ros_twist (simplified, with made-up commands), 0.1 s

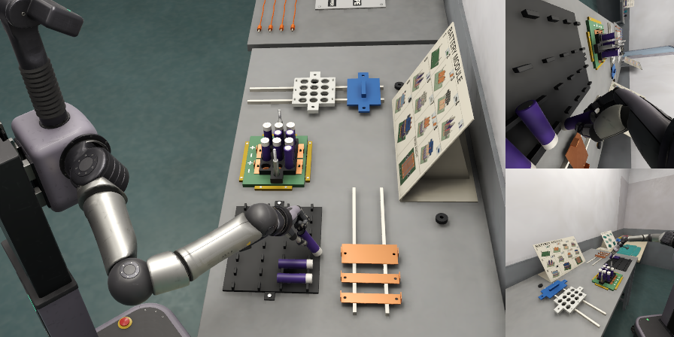R 417 -418 66, 39 -32 -87, 64 77 0, 9, tips 13 23 104, 13 54 106, 5 37 59, -8 34 52. Base. Camera -195 -1310 1263, 36 65 -67, 82 -56 -9

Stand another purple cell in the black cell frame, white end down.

twist: {linear: {x: 0.007, y: 0.012, z: 0.110}, angular: {x: 0.10, y: 0.02, z: -0.09}}
gripper: {position: 0.000}
thumb: {thumb_x: -0.003, thumb_y: 0.016, thumb_z: 0.009}
index: {index_x: -0.001, index_y: -0.012, index_z: 0.000}
middle: {middle_x: 0.000, middle_y: 0.000, middle_z: 0.000}
ring: {ring_x: 0.000, ring_y: 0.000, ring_z: 0.000}
cmd_vel: {linear: {x: 0.000, y: 0.000}, angular: {z: 0.00}}
